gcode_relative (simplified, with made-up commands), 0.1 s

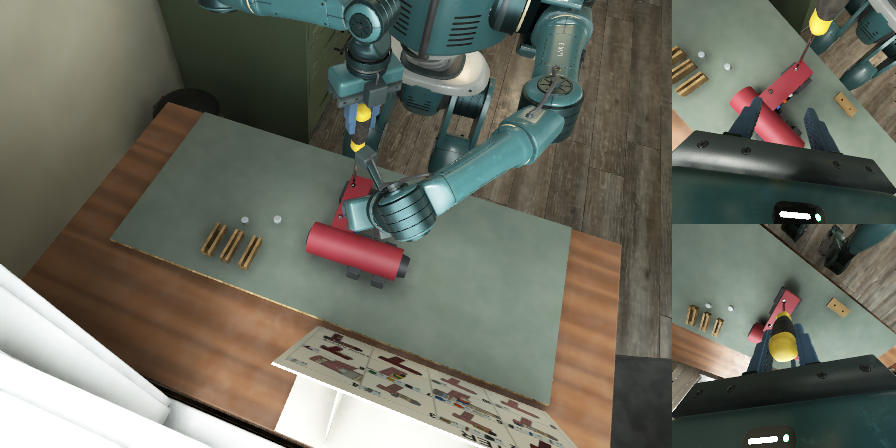R 406 -49 243, 1 0 -100, -71 70 0, 28. L 519 7 169, -49 -36 -79, -60 80 0, 60. Base. Camera 973 99 839, -51 -16 -85, -36 93 3

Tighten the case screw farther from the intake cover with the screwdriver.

T1 G91 G1 X0.2 Y0.0 Z-6.0 A0.0 B0.6 C0.1 S18.6
